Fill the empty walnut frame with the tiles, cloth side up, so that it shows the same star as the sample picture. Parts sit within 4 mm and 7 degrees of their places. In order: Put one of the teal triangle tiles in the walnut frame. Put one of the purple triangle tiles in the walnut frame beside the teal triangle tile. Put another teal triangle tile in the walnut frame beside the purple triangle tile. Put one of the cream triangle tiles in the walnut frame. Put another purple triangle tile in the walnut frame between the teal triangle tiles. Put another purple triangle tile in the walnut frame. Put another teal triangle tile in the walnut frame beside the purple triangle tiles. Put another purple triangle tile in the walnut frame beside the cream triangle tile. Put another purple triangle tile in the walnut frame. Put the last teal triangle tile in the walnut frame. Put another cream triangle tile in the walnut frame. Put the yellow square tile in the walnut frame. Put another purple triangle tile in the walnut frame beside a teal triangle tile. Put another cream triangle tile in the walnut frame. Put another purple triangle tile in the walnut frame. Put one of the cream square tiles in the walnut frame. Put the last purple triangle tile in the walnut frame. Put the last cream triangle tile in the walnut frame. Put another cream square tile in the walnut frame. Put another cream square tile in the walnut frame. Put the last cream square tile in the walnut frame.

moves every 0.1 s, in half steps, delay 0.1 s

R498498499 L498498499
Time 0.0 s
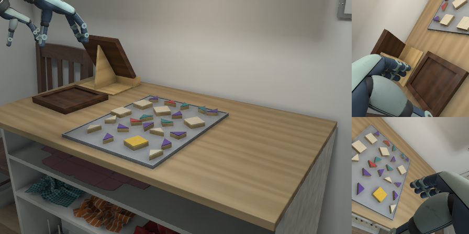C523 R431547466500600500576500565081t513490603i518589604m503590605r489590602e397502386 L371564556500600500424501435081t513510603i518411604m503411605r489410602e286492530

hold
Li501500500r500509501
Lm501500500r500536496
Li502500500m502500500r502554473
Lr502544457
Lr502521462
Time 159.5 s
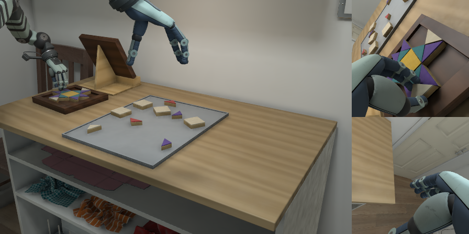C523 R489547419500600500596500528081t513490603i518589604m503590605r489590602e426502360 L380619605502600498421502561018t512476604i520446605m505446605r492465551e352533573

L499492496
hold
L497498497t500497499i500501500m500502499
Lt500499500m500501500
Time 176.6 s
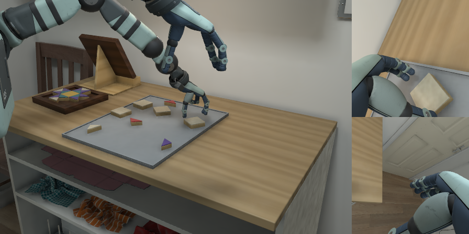C523 R505547408500600500596500528081t513490603i518589604m503590605r489590602e442502349 L515618528500600499410500456062t512498605i520424606m505424605r492466556e440523503

hold
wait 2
L497498503
hold
L497498503
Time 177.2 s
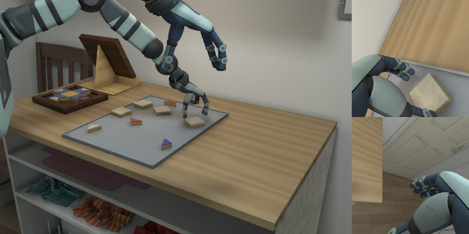C523 R505547408500600500596500528081t513490603i518589604m503590605r489590602e442502349 L515619528501600499411500455062t512498605i520424606m505424605r492466556e440523503

hold
hold
hold
L498510499
L498520499
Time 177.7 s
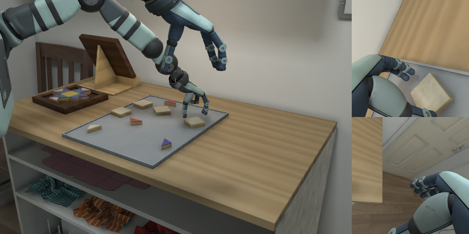C523 R505547408500600500596500528081t513490603i518589604m503590605r489590602e442502349 L515618529501600499411500455062t512498605i520424606m505424605r492466556e440523503

L498524501
L498520501m500501500
L498514501i500499500
L498510501t500495500i500502500m500503500r500500498
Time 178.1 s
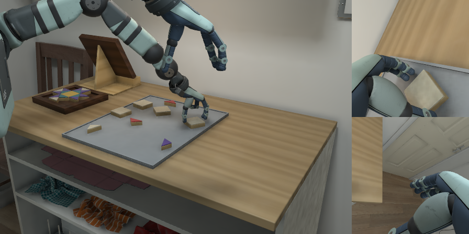C523 R505547408500600500596500528081t513490603i518589604m503590605r489590602e442502349 L515623529501600499411500455062t512498605i520424606m505424605r492466556e441526504

Lt500499500i500502500m500501500r500500499
Lt500498500i500501500m500502500
Lt500496500i500502500m500504500r500500499
Lt500499500m500503500r500500501
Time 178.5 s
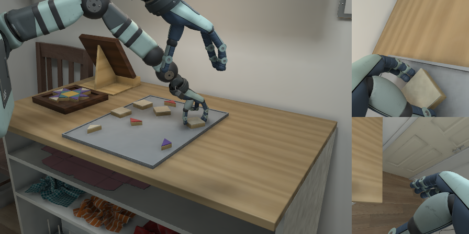C523 R505547408500600500596500528081t513490603i518589604m503590605r489590602e442502349 L515625529501600499411500455058t513496605i520425606m505426605r492466554e442528504

Lt500496500i500505500m500505500
Lt500494500i500507500m500505500
Lt500492500i500504500
Lt500502500i500500499m500499500
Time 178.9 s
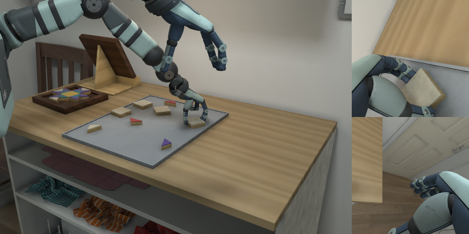C523 R505547408500600500596500528081t513490603i518589604m503590605r489590602e442502349 L515624529501600499411500455052t513494605i520430605m505430605r492466555e442528504

Lt500497500i500501500m500502500
Lt500494500i500503500m500504499r500500498
L496498499i500502500
L496492499i500502500r500500497
L498482499t500493500i500503500
L498470501m500504500r500500498
L493464502r500500498
